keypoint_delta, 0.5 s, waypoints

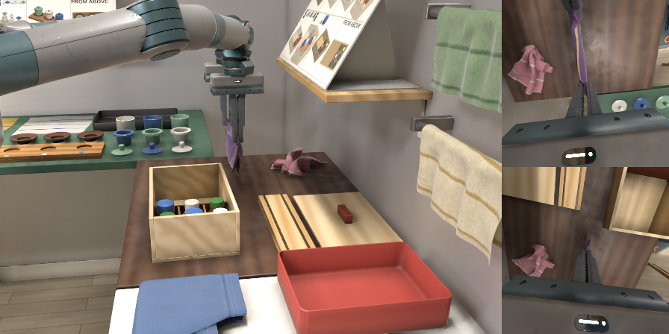R -34 391 1257, 0 100 0, -98 0 -19, 2. L -66 390 1421, 0 100 0, -98 0 -19, 8. Base. Camera 532, 0 35 94, 100 0 0

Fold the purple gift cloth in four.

R482516496503500501511501503 L485516498506500500497499498 B500500500
